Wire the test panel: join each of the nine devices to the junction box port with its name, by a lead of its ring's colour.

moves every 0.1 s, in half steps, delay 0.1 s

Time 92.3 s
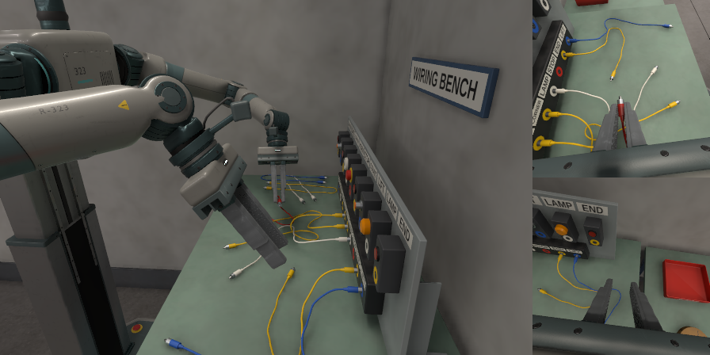C522 R501571352557582494489500401034e396517303 L506613473504581442400500492013e463546586

L536508445500452500500
L537508447500452500500
L537510447498450499500
L535510449498450499500
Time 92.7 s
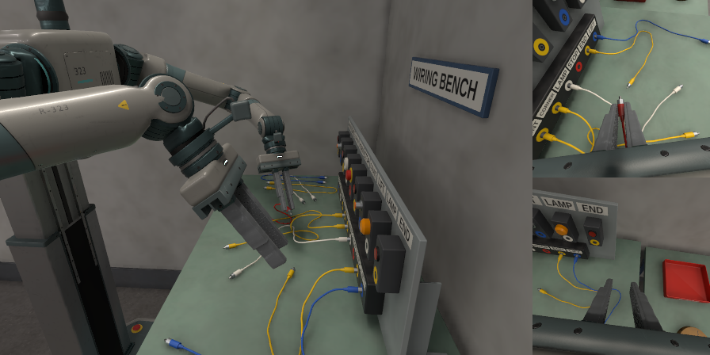C522 R501571352557582494489500401034e396517303 L513614463520581445406500465013e467552577

L535512449500450500500e517542430
L536512452500452500500e519540424
L536514452501452498500
L538514453501452498500
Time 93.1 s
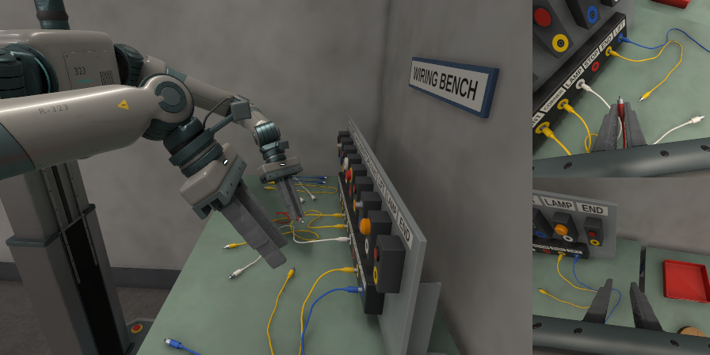C522 R501571352557582494489500401034e396517303 L519617454535581453421499439013e469559565

L537516455501450498500
L538516456498450499500
L537518457498450499500
L538520460500452500500
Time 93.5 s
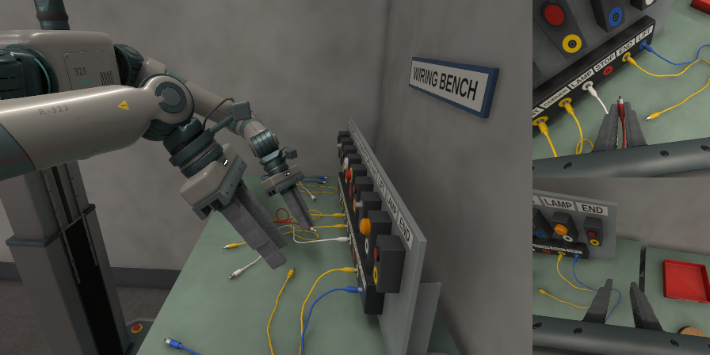C522 R501571352557582494489500401034e396517303 L526620446547581466441500419013e471567549

L538520463501452498500
L540522464501452498500
L541524467501452498500e498516394
L543526471500454500500e498508396
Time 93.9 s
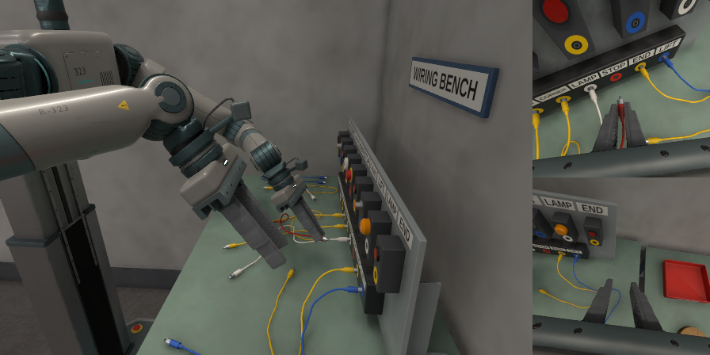C522 R501571352557582494489500401034e396517303 L534624439555581481467500406013e471571531

L542528475500460500500
L539528480498472499500
L535524487
L520516494
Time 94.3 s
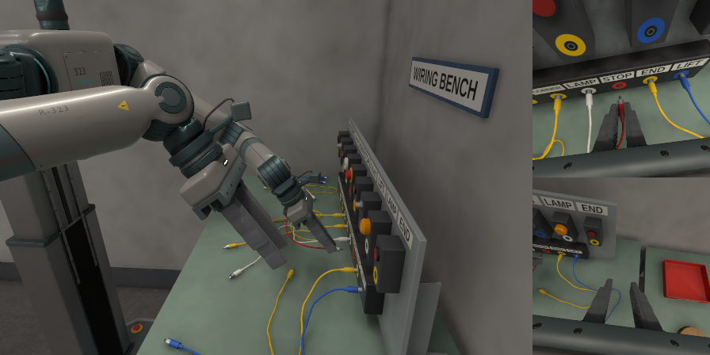C522 R501571351557582494489500401034e396517303 L541629435558581493488500401013e470572518

L510506499
hold
hold
hold
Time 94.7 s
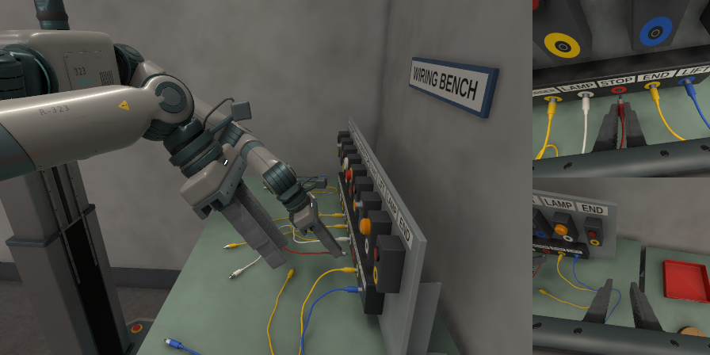C522 R501571352557582494489500401034e396517303 L543631434558581493489500401013e470572517

L499498502
L509496501
L519496500
L524494499
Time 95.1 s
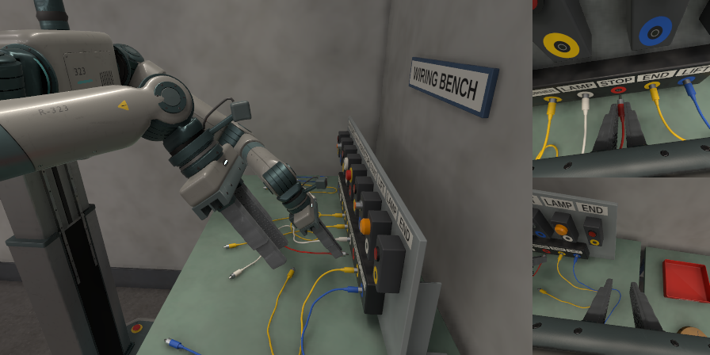C522 R501571352557582494489500401034e396517303 L544631434558581493489500401013e470571516

L524496499
L523498501
L523498498
L528498497
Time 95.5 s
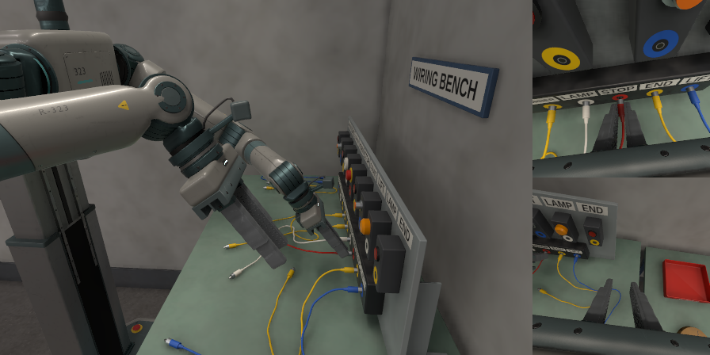C522 R501570352557582494489500401034e396517303 L548631434558581494489500401013e471570514

L533498497
hold
hold
hold
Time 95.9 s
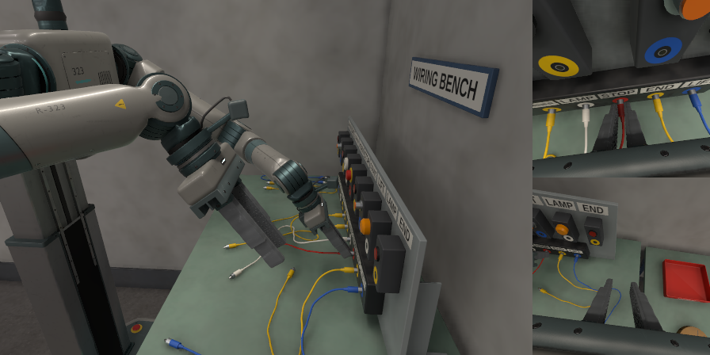C522 R501570352557582494489500401034e396517303 L549631433556583494489500401013e471569512

hold
L510496499
L497496501
L494496501
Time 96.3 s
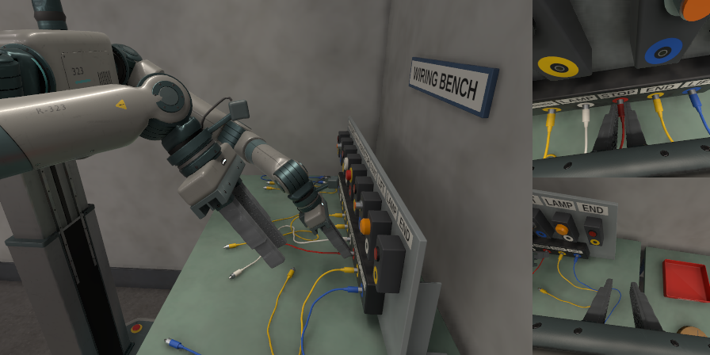C522 R501571352557582494489500401034e397517303 L549631433556583494489500401013e471569513

hold
hold
hold
hold
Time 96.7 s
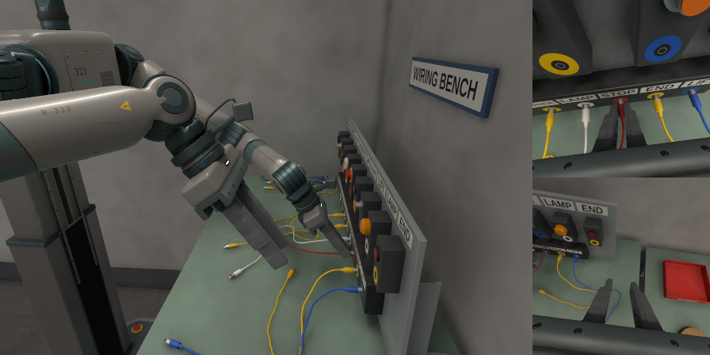C522 R502571352557582494489500401034e396517303 L549631434558581494489500401013e471570514

hold
L497496501501500498522
hold
hold
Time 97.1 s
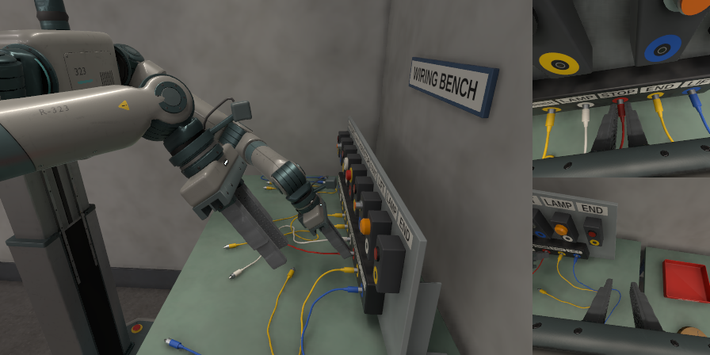C522 R502571352557582494489500401034e396517303 L549631433558581494489500401035e471570513

L498498503
L490488512498502499500e506494516
L475472527500506500500
L463458543500516500500
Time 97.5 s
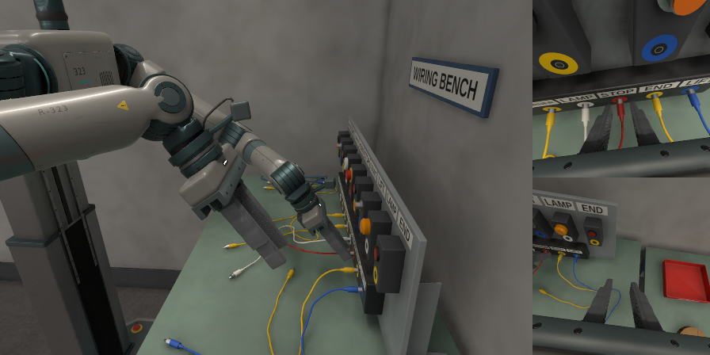C522 R501571351557582494489500401034e396517303 L548630434559581494489500401035e471570517

L457458555499530502500
L460466562499540502500
L464472567501546503500
L465478568501548503500
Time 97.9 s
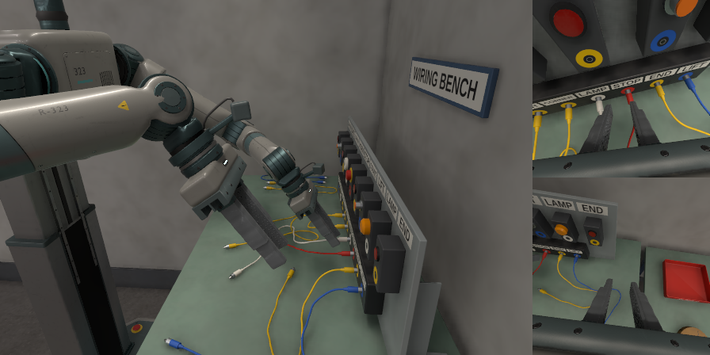C522 R501571352557582494489500401034e396517303 L541624443556581483472500404035e472568536

L467480569501550503500
L466482571501550503500
L468482572501548503500e492456612
L466484574501548503500
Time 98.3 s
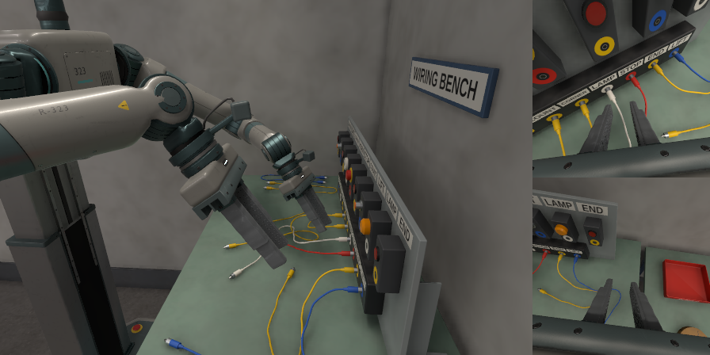C522 R501571352557582494489500401034e396517303 L536621454548582469445500416035e470563557

L468486575501548503500
L468488575502548501500
L470488576502548501500
L468490575502548501500
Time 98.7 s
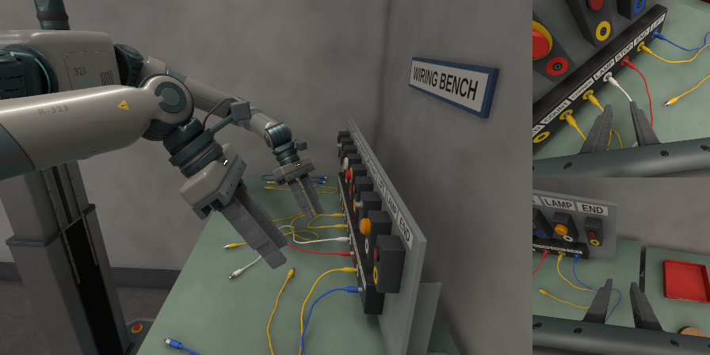C522 R501571352557582494489500401034e396517303 L530619467537583457424501435035e467555573

L470490576499548502500
L469492577499550502500
L470492579502550501500
L470492579502550501500
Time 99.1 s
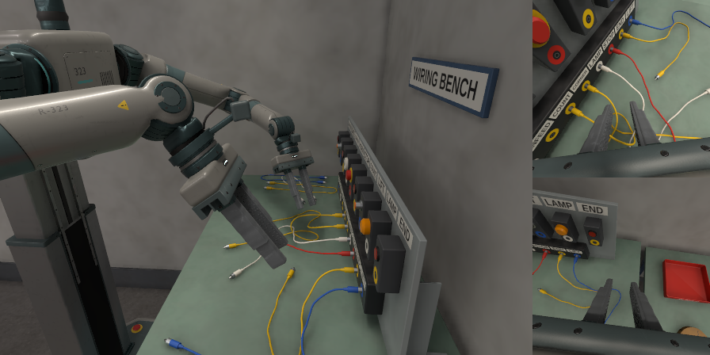C522 R501571352557582494489500401034e396517303 L525617480522583449408500460035e463548586

L469494577502548501500
L468496579502548501500
L468496579502550501500
L469496580503550499500
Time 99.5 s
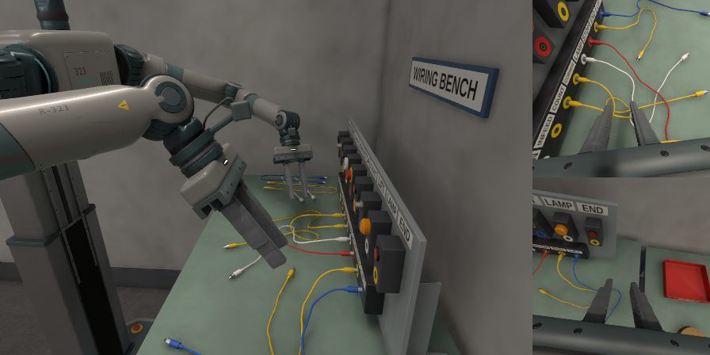C522 R501571352557582494489500401034e396517303 L520617493507584446401500487035e459545593

L469498580501550498500e491486518
L468500582503548499500
L470500583502548501500
L470500583503548499500
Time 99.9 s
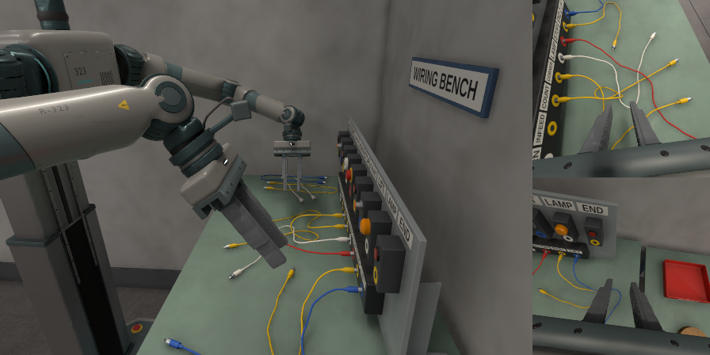C522 R501571352557582494489500401034e396517303 L515617507491585447401500516035e456542596

L471500581501550498500
L471502581501550498500
L472502584503550499500
L473504585503548499500
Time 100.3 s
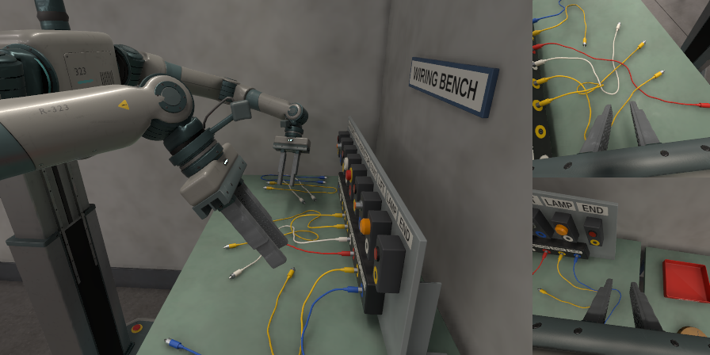C522 R501571352557582494489500401034e396517303 L511617521477585453410500544035e455541598

L473504585503548499500e507490497
L473506585503548499500e507488497
L473506585503548499500
L475508586501548498500
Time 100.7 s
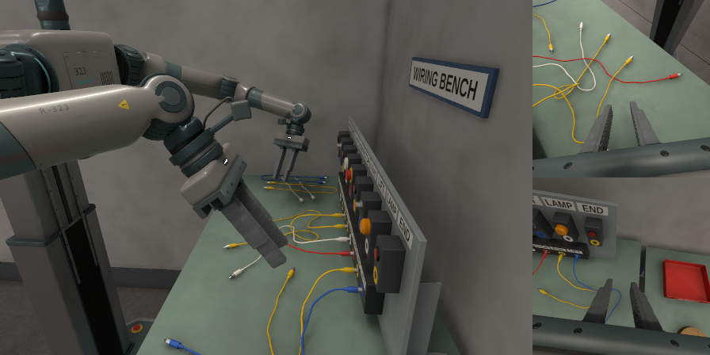C522 R501570352557582494489500401034e396517303 L506618536465586462427500568035e455539598

L475510586501548498500
L476512585501548498500
L476514585503550499500
L476516585503550499500
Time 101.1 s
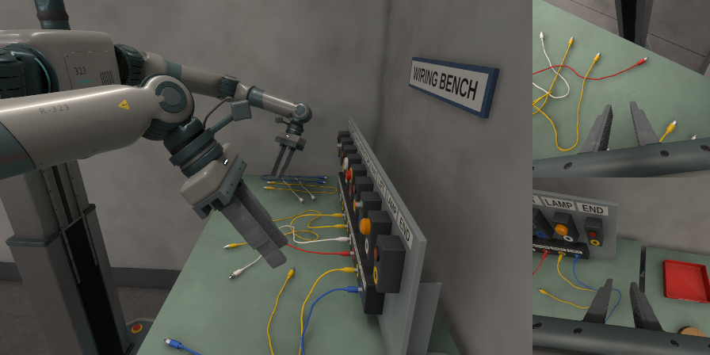C522 R501571352557582494489500401034e396517303 L502620551457586474449501586035e455539599

L479520584501550498500
L479524584502548497500
L480528582502548497500e498496503
L479534580501548498500
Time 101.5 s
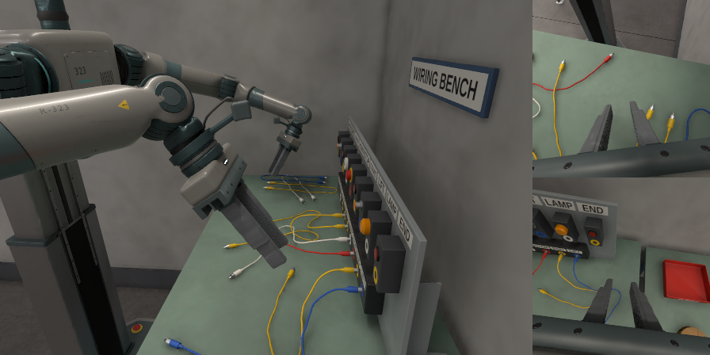C522 R502571352557582494489500401034e396517303 L499624565452587488476500597035e454539600

L483540575501548498500
L487546561501540498500
L490548541501528498500
L494542524
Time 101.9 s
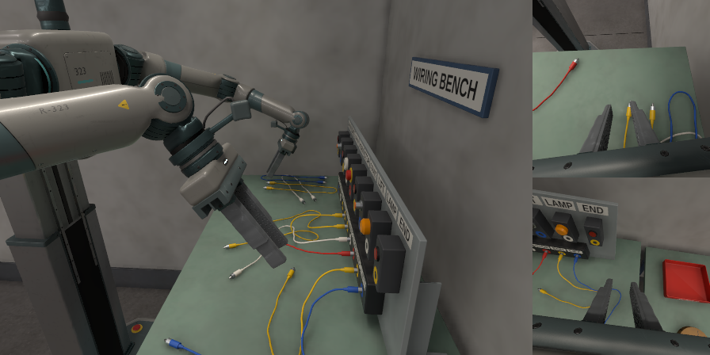C522 R501570352557582494489500401034e396517303 L496631577451587501502500600035e454541600

hold
hold
hold
hold
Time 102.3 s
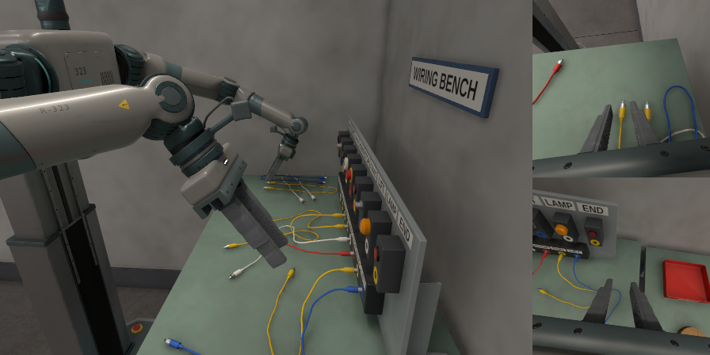C522 R501571352557582494489500401034e396517303 L496636579451587503506500600035e454542599

hold
hold
hold
L497498498
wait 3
L498520499500504500500
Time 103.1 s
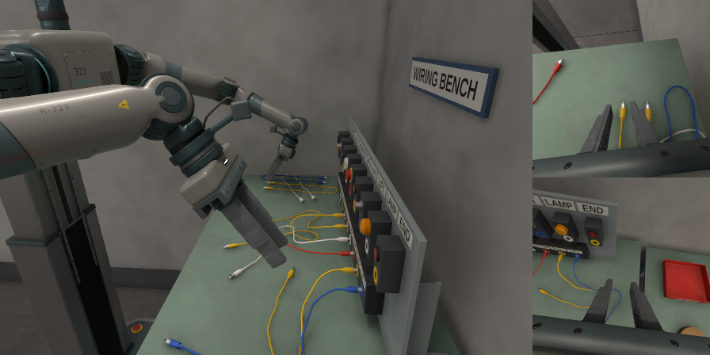C522 R501571352557582494489500401034e396517303 L496636579451587503506500600035e454542599

L498542499500506500500
L498552499
L500546500500504500500
L500536500
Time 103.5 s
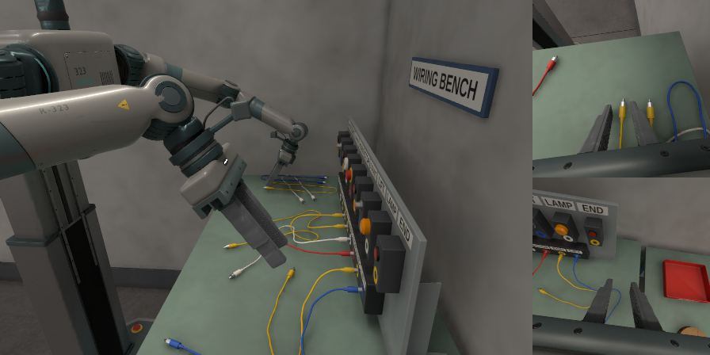C522 R502571352557582494489500401034e396517303 L496643579451587504509500600035e455546596

L497528501
hold
hold
L500500500
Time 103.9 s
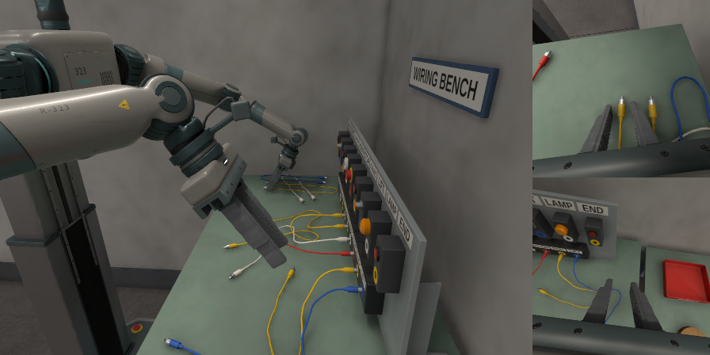C522 R501571352557582494489500401034e396517303 L496647579451587505509500600035e455548594

L500500500499500497466
hold
hold
L496498499500500500500
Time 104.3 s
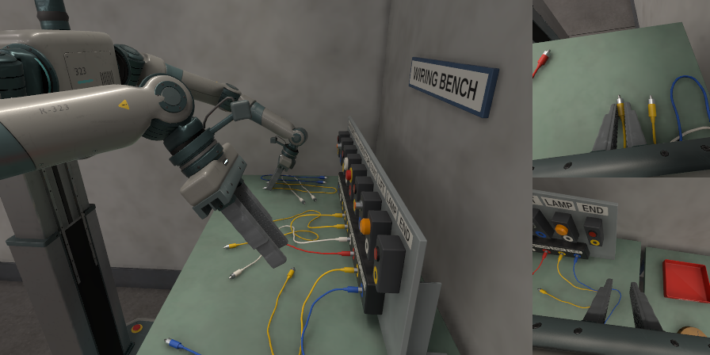C522 R501571352557582494489500401034e396517303 L496647579452588504509500600013e455548595

hold
L497498501
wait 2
L498474499
L499452497500498500500
L500436493500486500500e501466517
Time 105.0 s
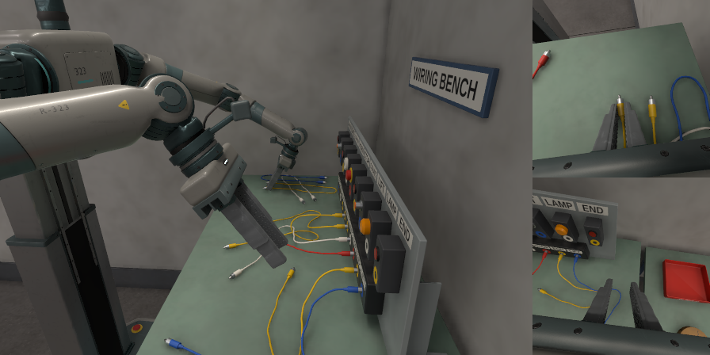C522 R502571352557582494489500401034e396517303 L496645579452588505509500600013e455546596

L500434488500474500500
L502438482499462502500
L504442479499456502500
L505446474499452502500
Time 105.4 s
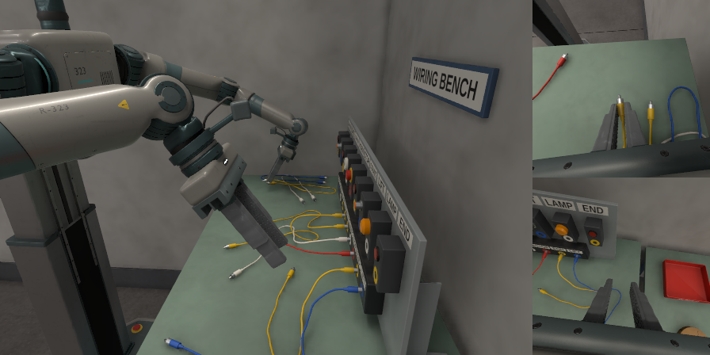C522 R501570352557582494489500401034e396517303 L497634577452588497493500600013e453541600

L506448473500452500500
L509450468500452500500
L510452463500452500500
L513456461500452500500
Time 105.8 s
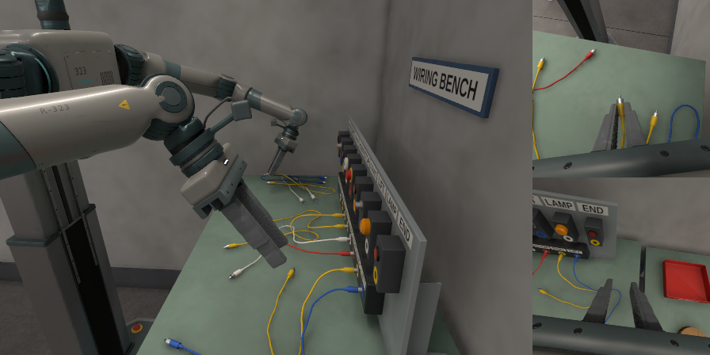C522 R501571352557582494489500401034e396517303 L498626572455588484466500594013e450538603

L515458459500452500500
L517462456498452499500
L518466454500452500500
L518470450497452501500e493488510
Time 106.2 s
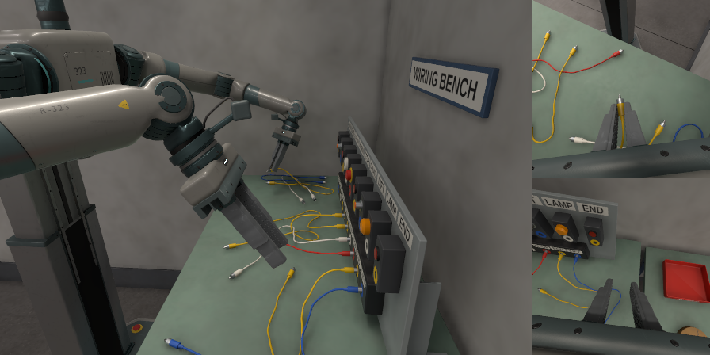C522 R502571352557582494489500401034e396517303 L501619565461588471440500580013e448536606

L519472448499452502500
L521476449500452500500
L522480448500452500500
L524482449498452499500
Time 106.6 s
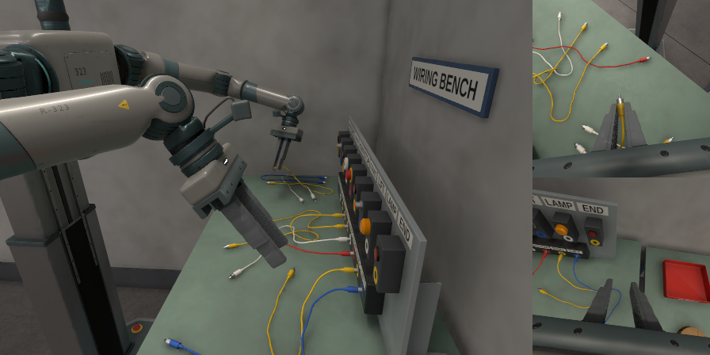C522 R502571352557582494489500401034e396517303 L505615556471588462420499560013e446535608

L525486447498452499500
L525488447498452499500
L527490448500452500500
L527492448500452500500
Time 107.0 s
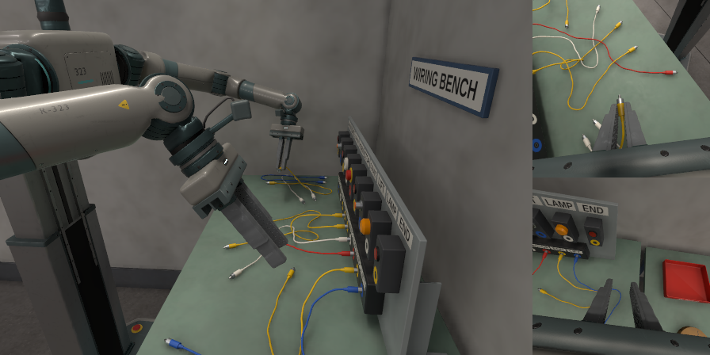C522 R501570352557582494489500401034e396517303 L510613547483588455406500535013e444535610

L527494448500452500500
L528498449498452499500
L528500449498452499500e505500496
L529502452498452499500
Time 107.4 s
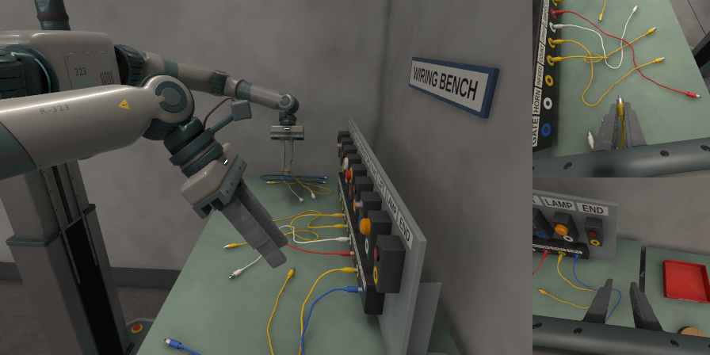C522 R501571352557582494489500401034e396517303 L515613538497588452400500507013e444535610

L529502452500452500500
L529504452500452500500
L531506453500452500500
L529506455498452499500
